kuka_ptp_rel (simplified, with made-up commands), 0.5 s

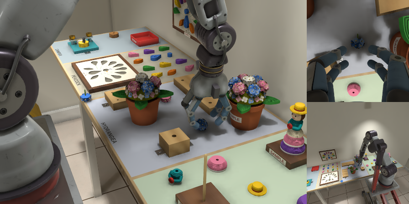R joints -15 43 114 22 22 5, 755 168 54, 2 15 -99, 99 -17 -1, 44, tips 18 -30 146, 18 30 147, -18 30 147, -18 -30 147. Torso joints 449. Base. Camera 304 -577 585, 33 81 -48, 92 -39 -4

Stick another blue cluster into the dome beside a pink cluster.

PTP_REL {A1 -0.45, A2 2.56, A3 -0.64, A4 3.70, A5 -2.15, A6 -3.40}
GRIP(42.1)
SET_index({index_x 0.0, index_y -1.1, index_z -0.1})
SET_middle({middle_x 0.0, middle_y -0.9, middle_z -0.2})
SET_ring({ring_x 0.0, ring_y 2.1, ring_z 0.3})
